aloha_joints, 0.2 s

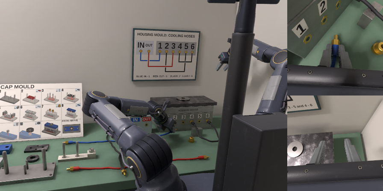R joints 31 23 38 56 149 -59 -5, 633 -401 368, 71 0 -71, -1 -100 0, 40. L joints 19 68 59 96 93 -32 14, 554 -81 37, 36 -63 -69, -87 -50 0, 14. Torso joints 529. Base. Camera -525 389 526, 93 -26 -25, -26 -97 4
[0.333, 1.192, 1.027, 1.673, 1.615, -0.555, 0.251, 0.13, 0.548, 0.396, 0.656, 0.977, 2.603, -1.037, -0.094, 0.37, 0.529, 0.000, 0.000, 0.000]

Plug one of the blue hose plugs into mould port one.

[0.273, 1.114, 0.986, 1.727, 1.427, -0.580, 0.616, 0.00, 0.548, 0.396, 0.656, 0.978, 2.603, -1.036, -0.094, 0.37, 0.529, 0.000, 0.000, 0.000]
